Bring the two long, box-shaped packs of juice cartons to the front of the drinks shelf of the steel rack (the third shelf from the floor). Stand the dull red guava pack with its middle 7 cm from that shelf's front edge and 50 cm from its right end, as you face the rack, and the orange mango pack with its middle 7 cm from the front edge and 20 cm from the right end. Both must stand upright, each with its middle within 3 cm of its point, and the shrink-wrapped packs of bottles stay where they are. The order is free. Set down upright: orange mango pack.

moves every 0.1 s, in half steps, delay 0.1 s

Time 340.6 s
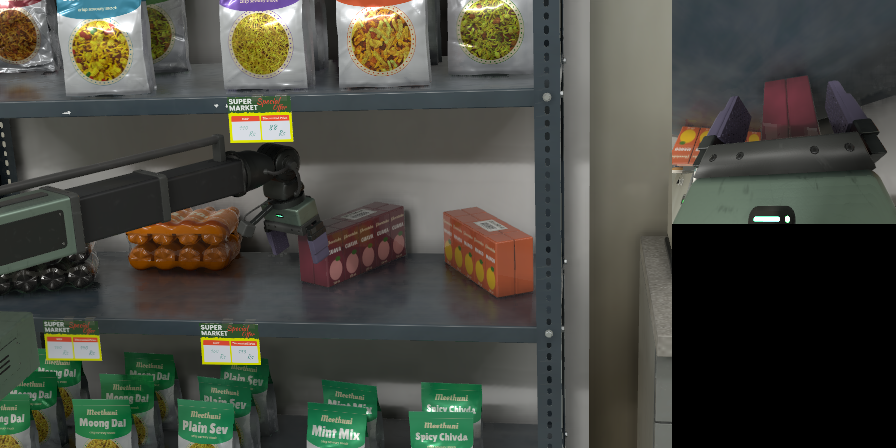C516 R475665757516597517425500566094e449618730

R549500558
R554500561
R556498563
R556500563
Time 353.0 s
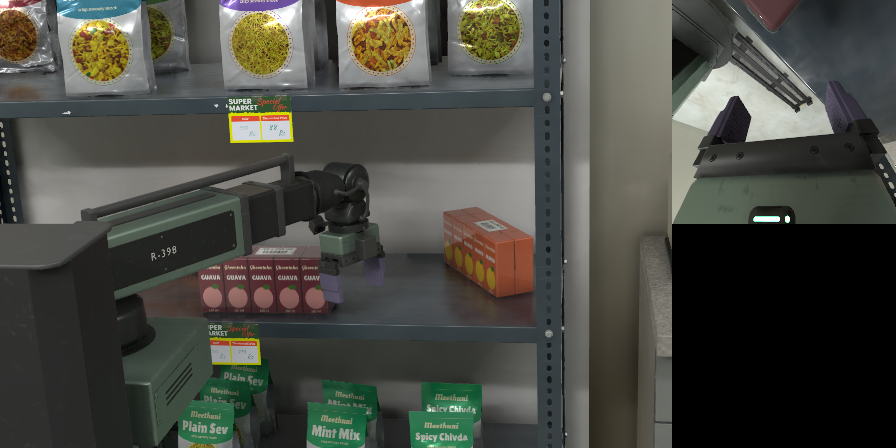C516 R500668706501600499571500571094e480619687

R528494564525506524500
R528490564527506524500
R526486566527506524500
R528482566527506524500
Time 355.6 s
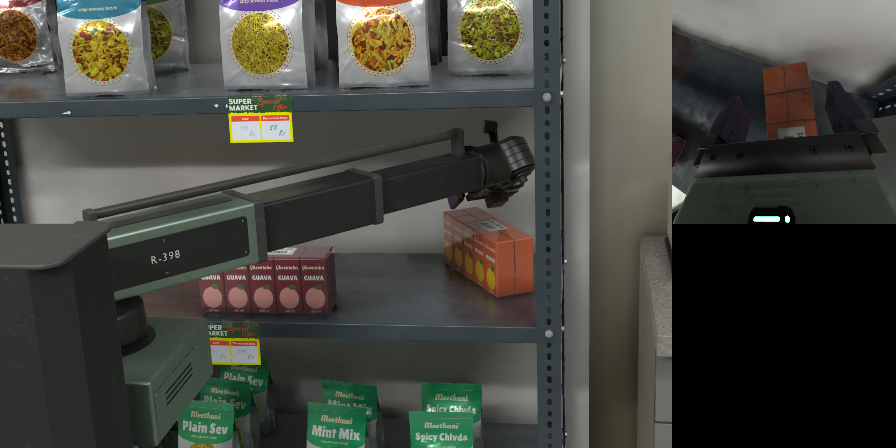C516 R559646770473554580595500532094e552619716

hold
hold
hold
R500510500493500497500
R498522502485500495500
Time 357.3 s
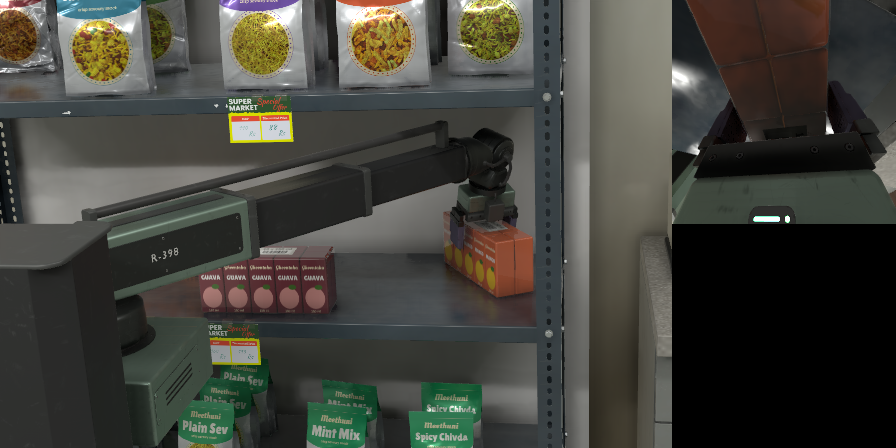C516 R561666764493597522595500532094e546619736

R505504485472500491500
R504502489481500493500
hold
R500500498496500499500
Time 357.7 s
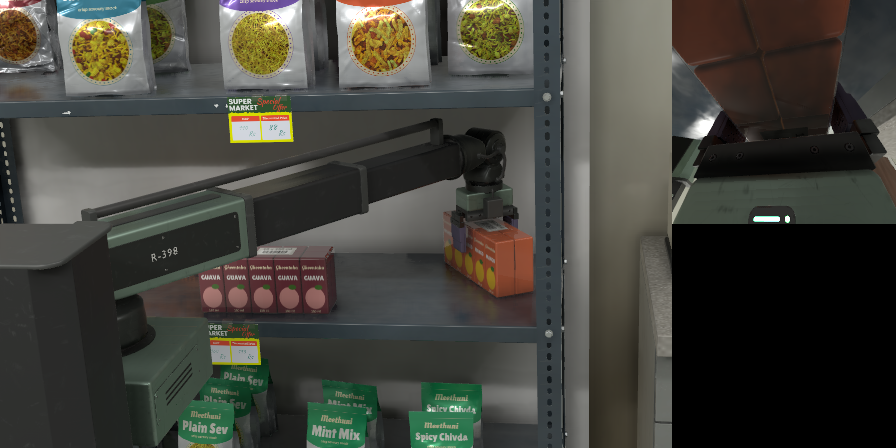C516 R562668760500600501595500532094e544619742

hold
R500500500500500500460
R502500500500500500460
R500500500500500500460
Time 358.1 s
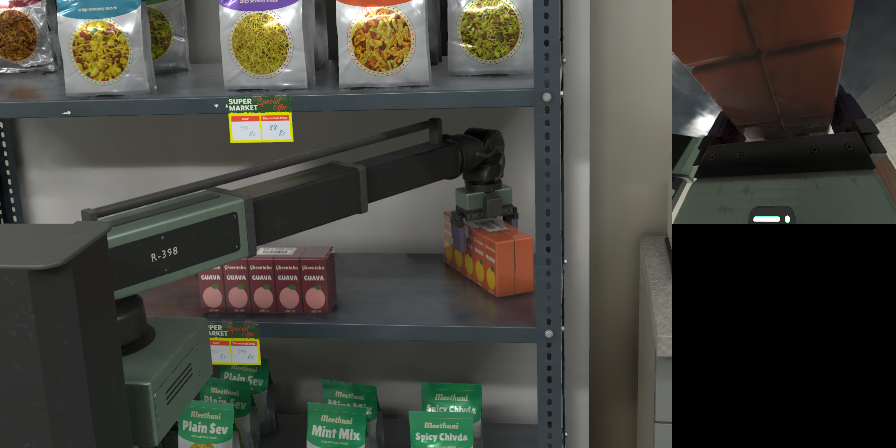C516 R562668760500600499595500532094e544619743

hold
R500500500
R500500500500500500460
R500500500500500500490
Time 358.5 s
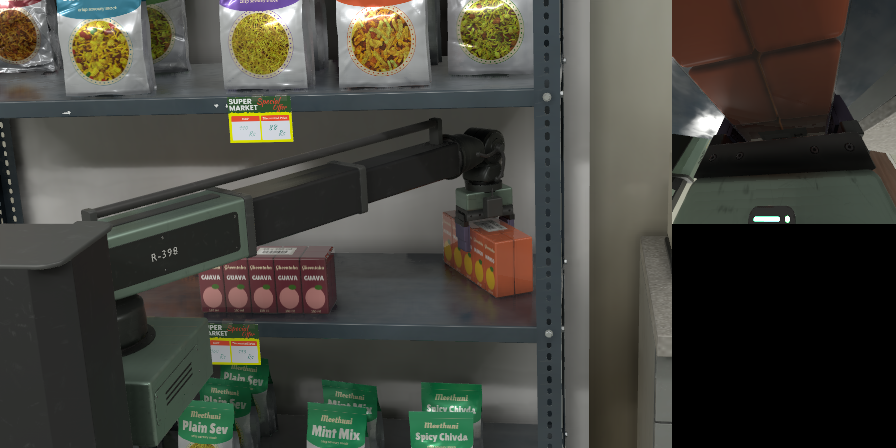C516 R562668760500600499595500532077e544619743

R500500500500500500490
R500500500500500500490
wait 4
R500496500
R500490500e500490498
R500482498e500484498
R497484496e500488498
R498484498
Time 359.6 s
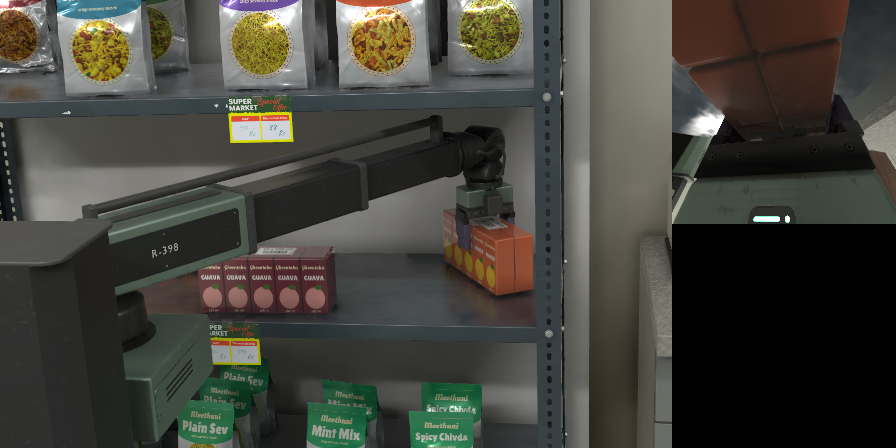C516 R562666760500600499595500532077e544617743

Re500500500
Re500506500
Re500510500
Re500510500
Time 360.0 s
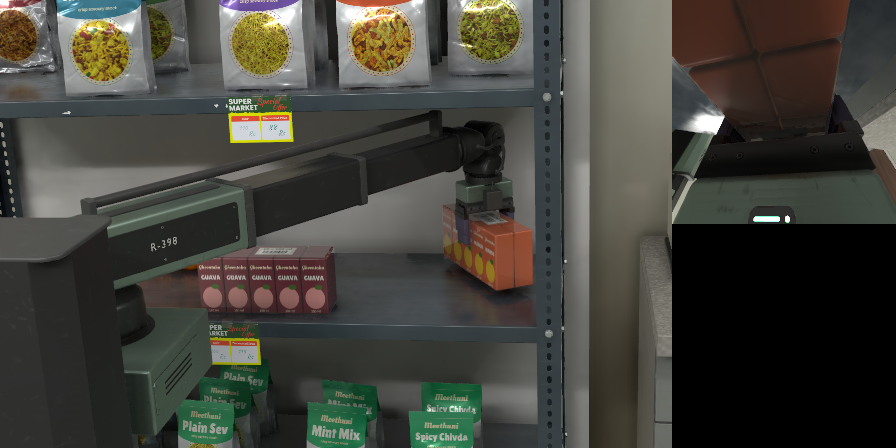C516 R562664760500600499595500532077e544615743

Re500506500
hold
R497496494500496500500
R492496489500492500500e494508489
R484496478500486500500e484510480
R476498468500478500500e476510470
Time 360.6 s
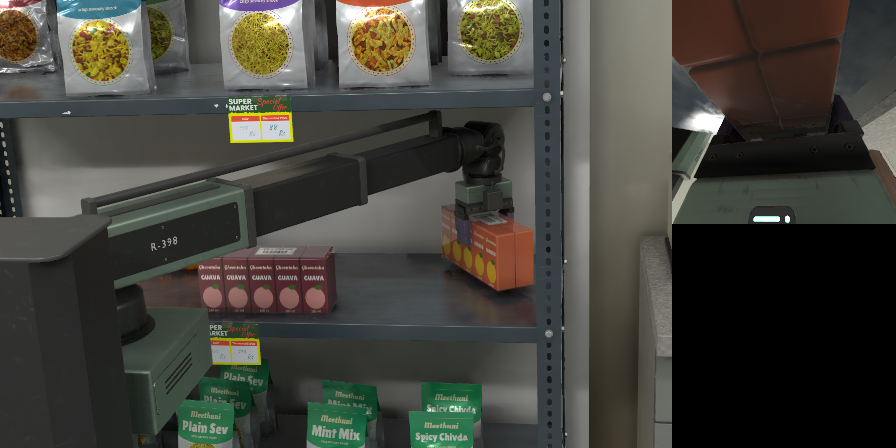C516 R562664759500600499594500535077e543615742

R470496459500474500500
R468496457500472500500e468508459
R468498457500472500500e468510459
R468498455500470500500
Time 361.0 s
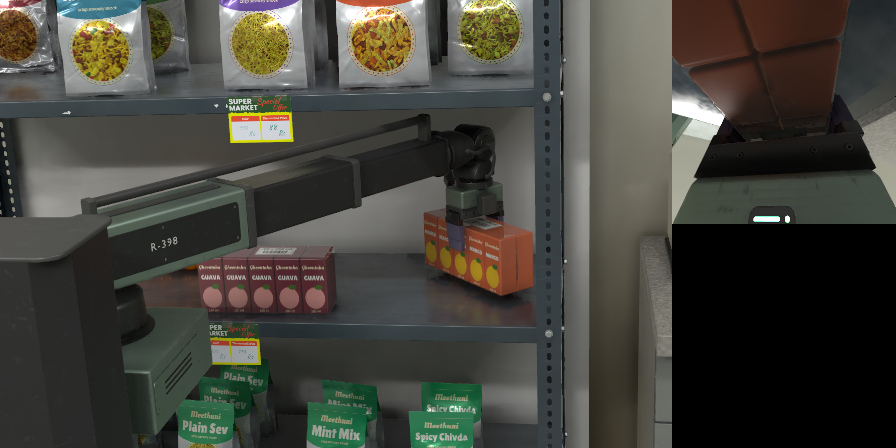C516 R556664751500600500584500554077e537615734

R468496455500470500500e468508457
R468496457500470500500e468510459
R468498457500470500500e468510459
R468498455500472500500e468510459
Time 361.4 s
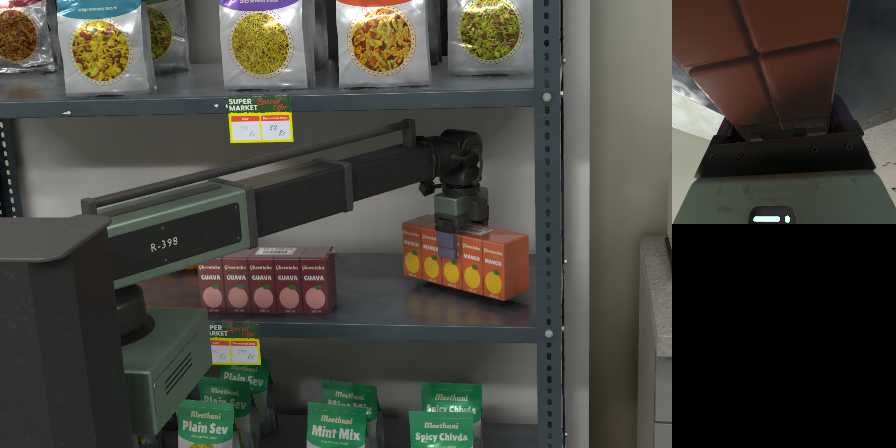C516 R549664741500600500568500573077e530615724

R468498455500472500500e468510459
R470498457500470500500e468510459
R470498457500470500500e468508459
R468496455500470500500
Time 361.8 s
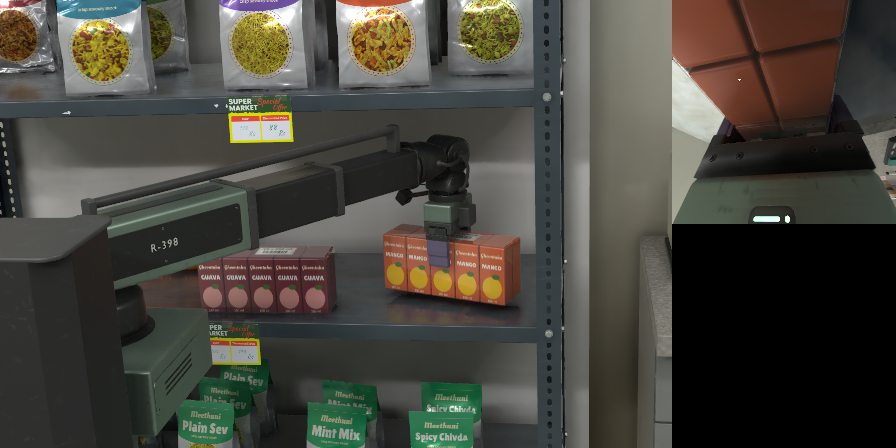C516 R542664732500600500548500588077e523616715

R468496457500472500500e469508461
R471498461498474500500e471510465
R478500469498480500500e479510473
R486498480500488498500
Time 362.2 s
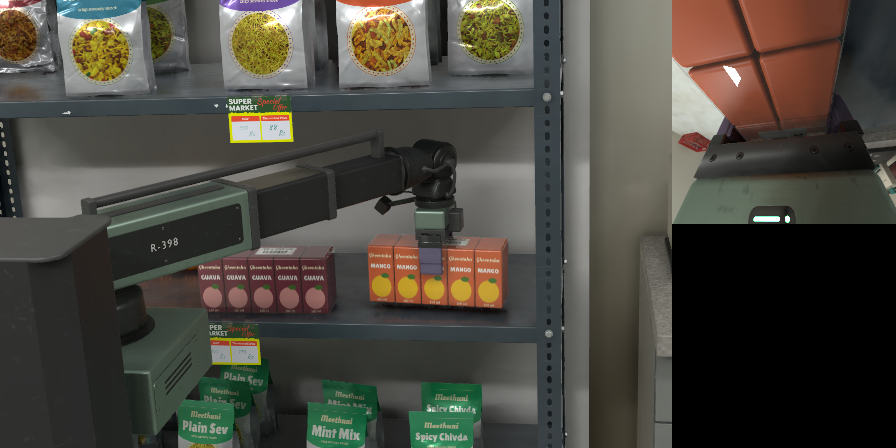C516 R535664723500600500526500597077e517615706

R492498491e492508489
R497498496500500500500
Re502506500
Re500508500
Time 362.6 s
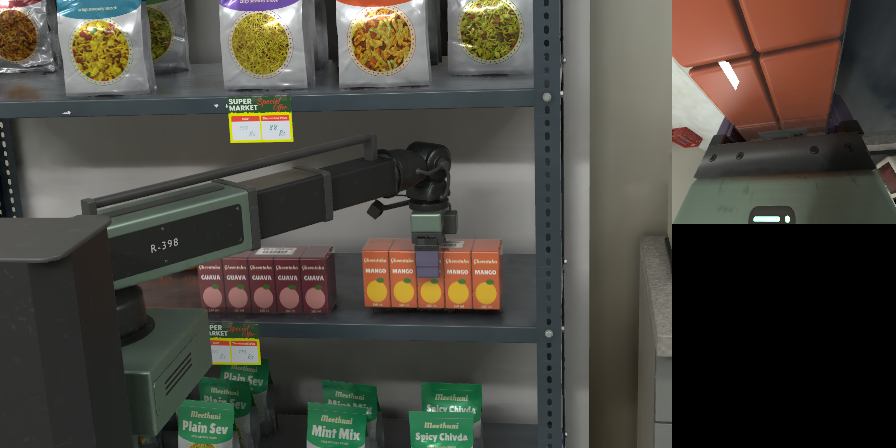C516 R534664720500600500521500598077e514615703

Re500510500
Re500508500
R498498500500498500500e500508500
Re500508500
R498500498e498512500
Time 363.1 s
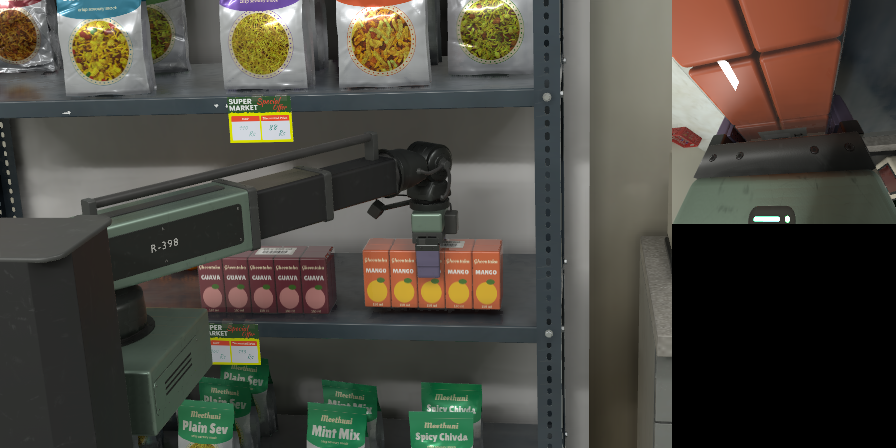C516 R534664720500600500520500598077e515615704

R500508498e498520498
R500516498e498528500
R500516498e498528500
R498506498e498518498
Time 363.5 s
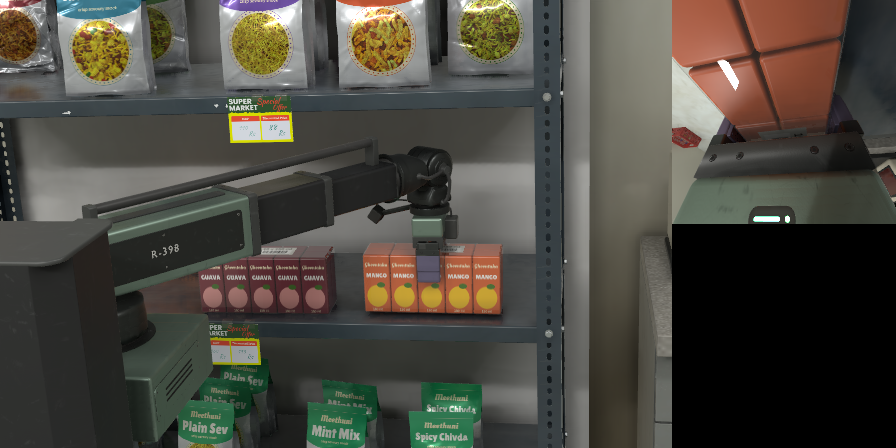C516 R534667720500600500520500598077e515618703

Re498510498
Re500508500
Re500510500
Re500510500
Re500510498
Re500510498
R500508500502500500517e500510498
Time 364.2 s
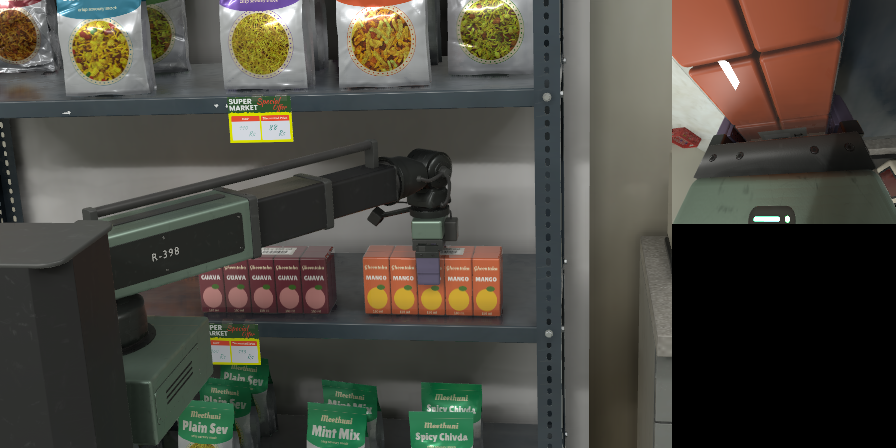C516 R534668720500600500520500598077e515619703

hold
hold
hold
R498500498500500500500
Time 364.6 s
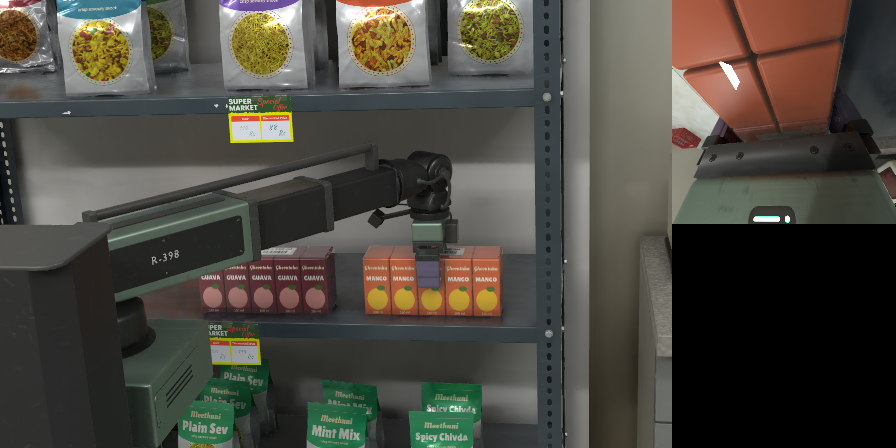C516 R534669720500600500520500598094e515620704

hold
R498500502
R484500503
R465500506
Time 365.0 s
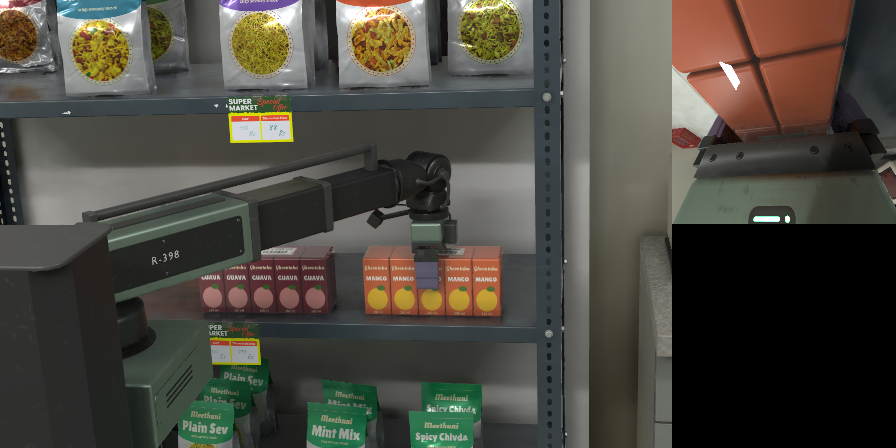C516 R533669720500600500520500598094e514620703

R437500513
R414500518
R400500520
R400500520
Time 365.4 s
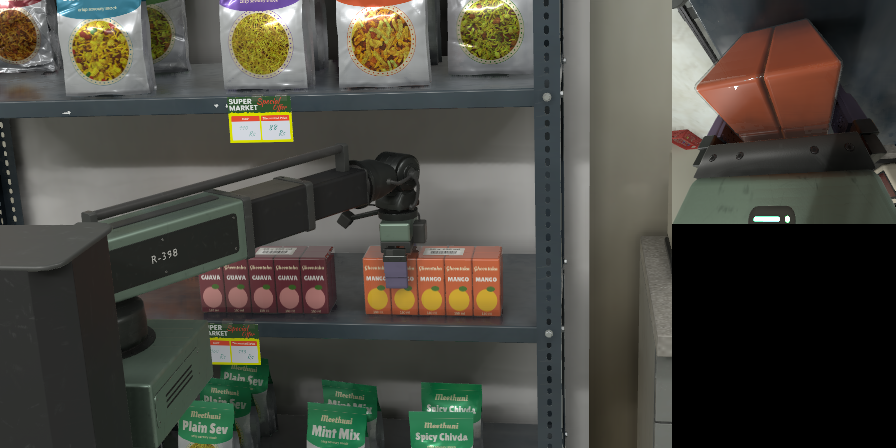C516 R517669723501600500520500598094e502620705

R412500518
R429500513
R452500503
R470500489
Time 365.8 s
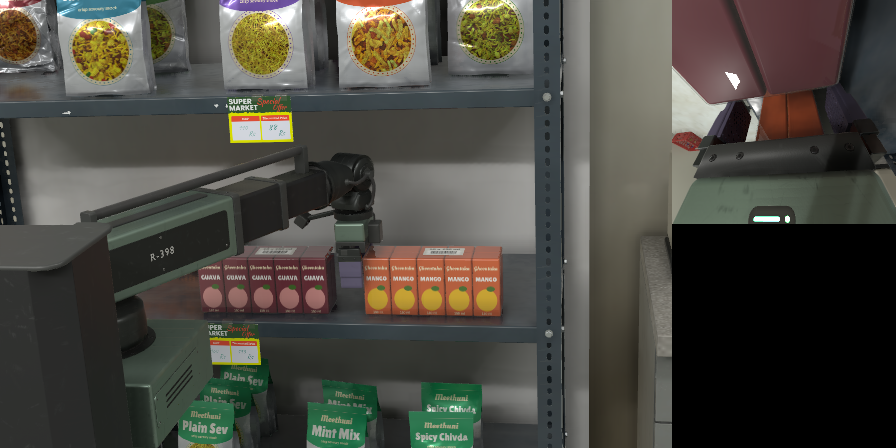C516 R501669726501600500520500598094e485620707

R479500473
R484500456
R483500430
R481500408
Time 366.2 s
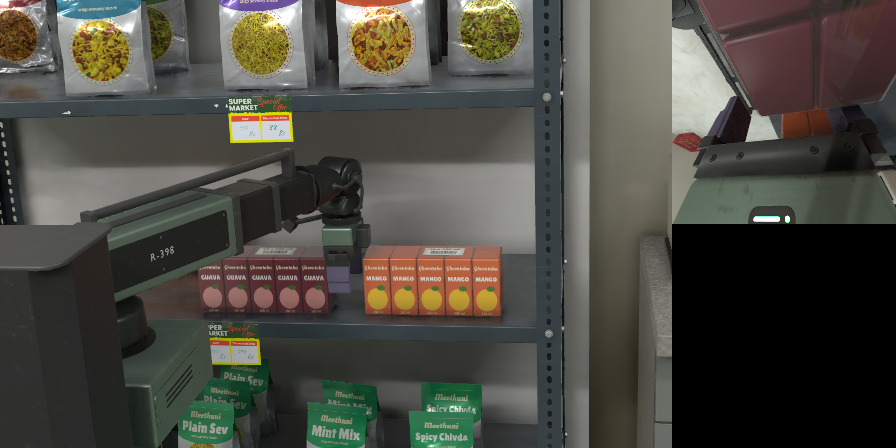C516 R495669719500600500520500598094e479620701

R480500398
R480500398
R480500400
R482500410
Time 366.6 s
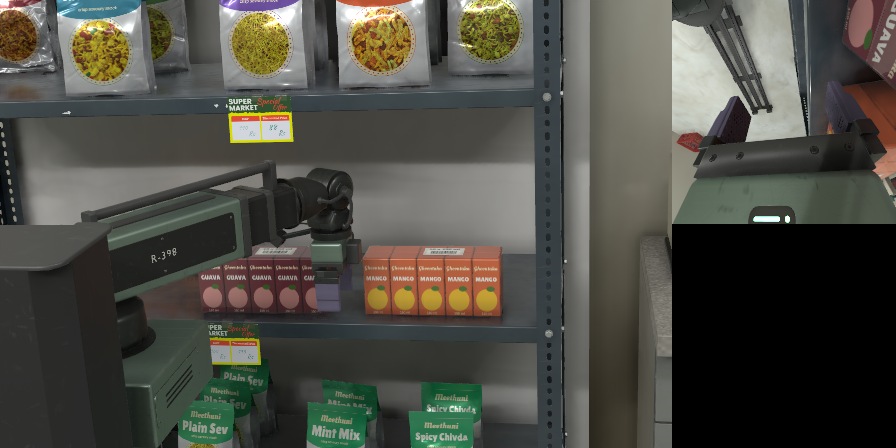C516 R490669696500600500520499598094e474620680

R486500433
R493500459
R497500482
R499500496
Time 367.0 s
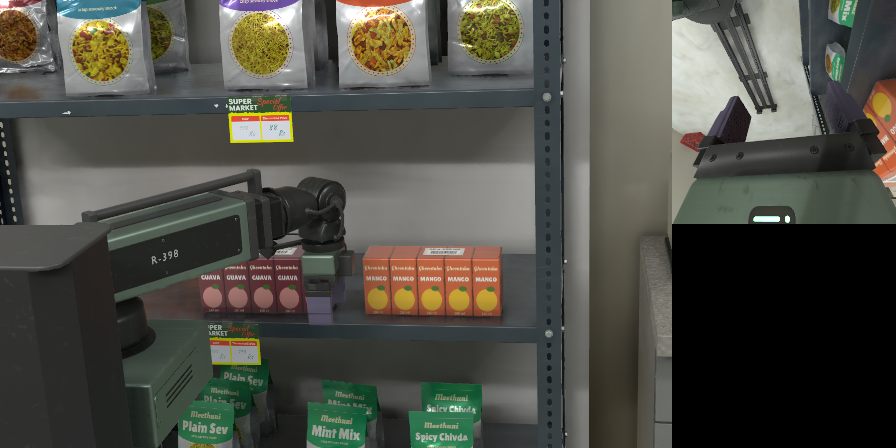C516 R488669684500600500520500598094e469620667

hold
hold
hold
hold
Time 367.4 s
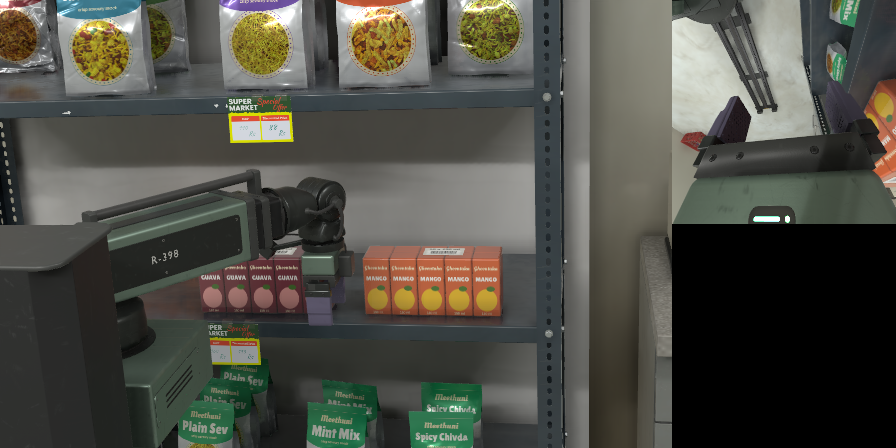C516 R487669683500600500520500598094e469620666

hold
hold
hold
hold
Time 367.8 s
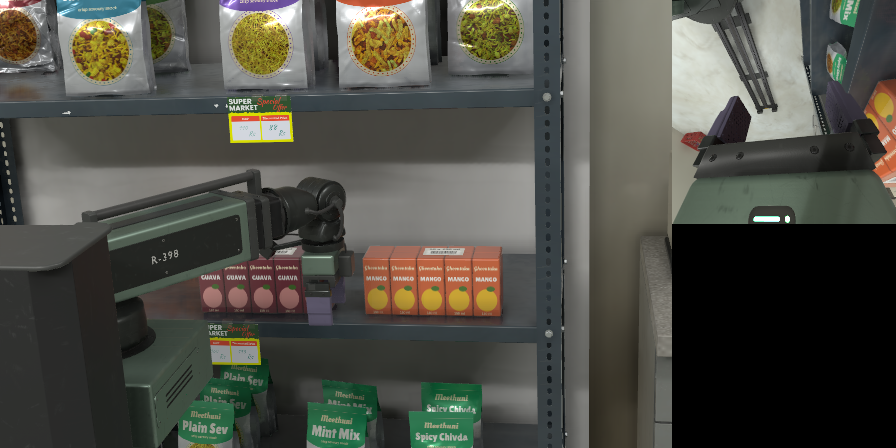C516 R487669683500600500520500598094e469620666

done
